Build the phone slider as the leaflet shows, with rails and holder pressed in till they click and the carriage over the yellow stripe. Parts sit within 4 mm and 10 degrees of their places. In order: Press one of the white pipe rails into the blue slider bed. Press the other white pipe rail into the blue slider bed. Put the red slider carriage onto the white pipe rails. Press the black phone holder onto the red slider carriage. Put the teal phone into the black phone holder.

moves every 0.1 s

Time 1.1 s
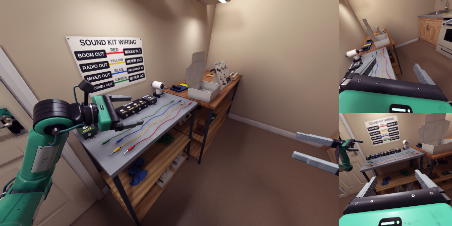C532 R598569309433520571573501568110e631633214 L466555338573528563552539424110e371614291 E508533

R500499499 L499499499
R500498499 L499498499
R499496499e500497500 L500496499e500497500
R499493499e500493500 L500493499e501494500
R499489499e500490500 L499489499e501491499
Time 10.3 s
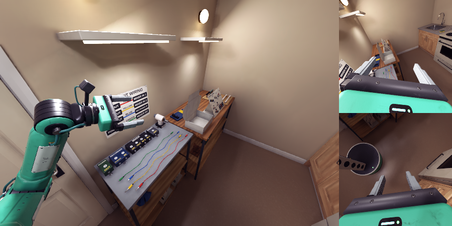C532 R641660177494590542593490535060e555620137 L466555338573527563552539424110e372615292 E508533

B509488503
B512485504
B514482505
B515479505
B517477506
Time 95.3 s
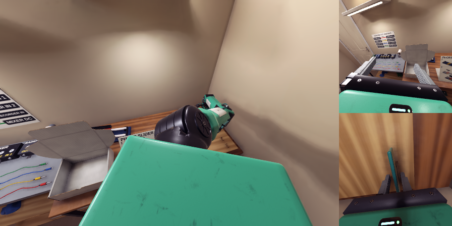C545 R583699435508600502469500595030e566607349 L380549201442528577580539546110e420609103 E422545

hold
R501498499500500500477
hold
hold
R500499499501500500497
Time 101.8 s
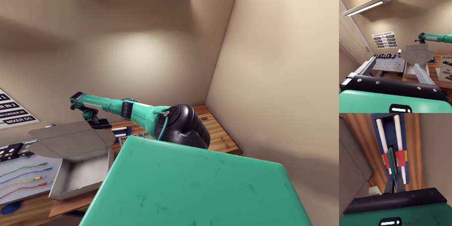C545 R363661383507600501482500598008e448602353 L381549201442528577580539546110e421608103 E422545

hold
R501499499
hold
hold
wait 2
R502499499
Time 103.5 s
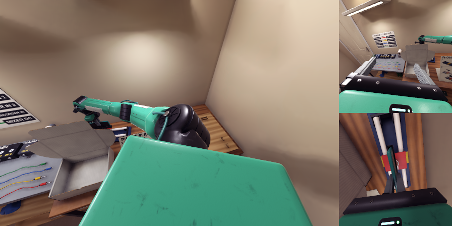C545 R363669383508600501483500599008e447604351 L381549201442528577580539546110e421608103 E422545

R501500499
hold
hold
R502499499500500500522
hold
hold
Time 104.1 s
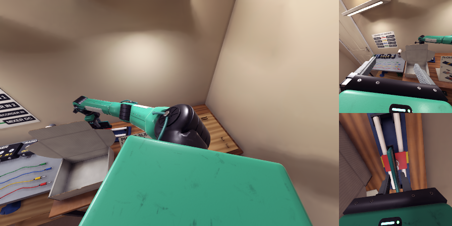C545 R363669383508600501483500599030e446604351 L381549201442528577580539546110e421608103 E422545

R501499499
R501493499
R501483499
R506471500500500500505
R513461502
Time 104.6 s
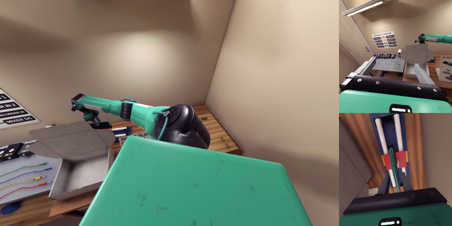C545 R363662383508600501483500599035e449603354 L381549201443528577580539546110e422608103 E422545

R525461505499500501505e526501519
R538469508498500503500
R546477511498500506505
R549483512497500508500
R549487511497500508505
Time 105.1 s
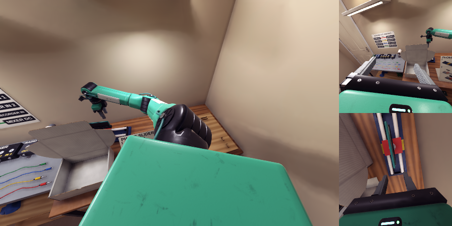C545 R383647388499600499483501599045e474605368 L381549201443528577580539546110e421609103 E422545

R547490510497500507500e556499517
R540493508497500506505e546497512
R529496505498500504500e533496508
R518498503499500502505
R511499501499500501500
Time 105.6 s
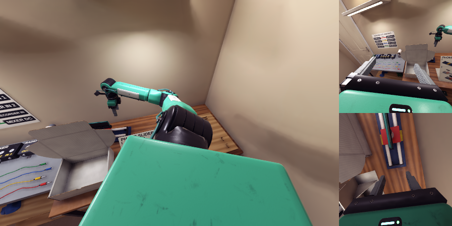C545 R401644392489599496483502598060e497603375 L381549201443528577580539546110e421609103 E422545

R506499501
hold
R502498499
hold
hold
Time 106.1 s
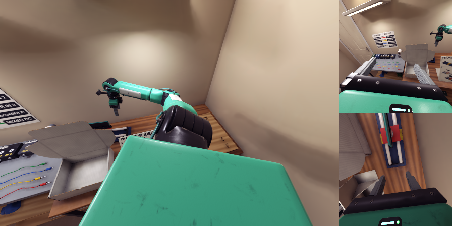C545 R402644393489599495483503598060e499602375 L381549201443528577580539546110e421609103 E422545

hold
hold
hold
hold
hold
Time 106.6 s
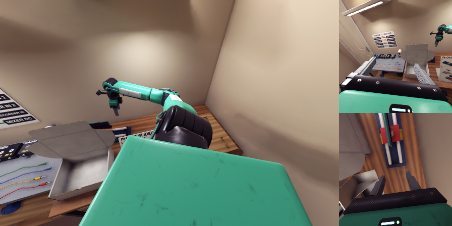C545 R402644393489599495483503598060e499602375 L381549201442528577580539546110e421609103 E422545

hold
hold
hold
hold
hold
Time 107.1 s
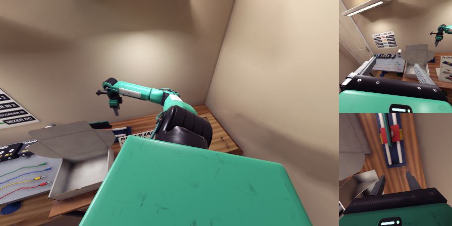C545 R402644393489599495483503598060e499602375 L381549201442528577580539546110e421609103 E422545

done
